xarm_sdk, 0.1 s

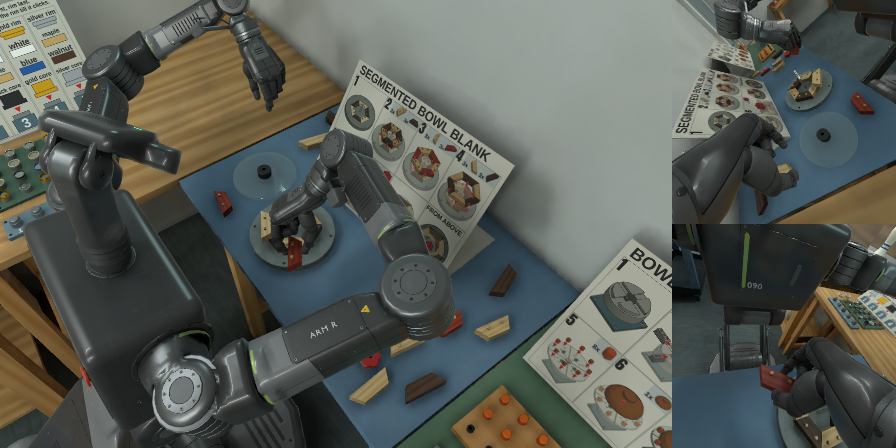R 326 -23 121, -15 -24 -96, -82 57 -2, 12, tips 15 28 124, 15 64 125, 7 45 63, -10 43 56, -22 41 51. L 487 344 163, 0 0 -100, 1 100 0, 22, tips 15 -21 124, 15 -72 125, 6 -44 74, -10 -40 66, -21 -39 60. Base. Camera 59 -530 931, 36 50 -79, 80 -59 -1
right.set_servo_cartesian([326.4, -23.3, 121.0, -178.9, -16.3, -125.1])
right.set_gripper_position(102)
right.move_thumb(14.8, 28.0, 123.8)
right.move_index(15.1, 63.7, 125.1)
right.move_middle(6.6, 45.3, 62.7)
right.move_ring(-10.4, 42.5, 56.1)
right.move_little(-21.7, 41.4, 50.9)
left.set_servo_cartesian([486.7, 343.9, 163.5, 179.7, -0.2, 179.6])
left.set_gripper_position(193)
left.move_thumb(15.3, -21.2, 124.0)
left.move_index(15.4, -72.3, 125.3)
left.move_middle(6.5, -43.6, 74.2)
left.move_ring(-10.0, -40.3, 66.0)
left.move_little(-21.4, -38.9, 59.6)
base.move(0.0, 0.0, 0.0)

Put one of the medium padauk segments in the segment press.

right.set_servo_cartesian([327.2, 5.5, 134.0, -179.0, -15.9, -133.1])
right.set_gripper_position(0)
right.move_thumb(16.0, 42.0, 120.0)
right.move_index(17.2, 50.5, 121.2)
right.move_middle(6.6, 45.4, 62.6)
right.move_ring(-10.6, 42.8, 55.7)
right.move_little(-21.2, 41.4, 50.9)
left.set_servo_cartesian([486.2, 343.9, 163.9, 179.7, -0.2, 179.6])
left.set_gripper_position(190)
left.move_thumb(15.4, -20.8, 124.0)
left.move_index(15.8, -72.1, 125.3)
left.move_middle(6.5, -43.9, 73.8)
left.move_ring(-10.2, -40.2, 65.1)
left.move_little(-21.0, -39.3, 59.2)
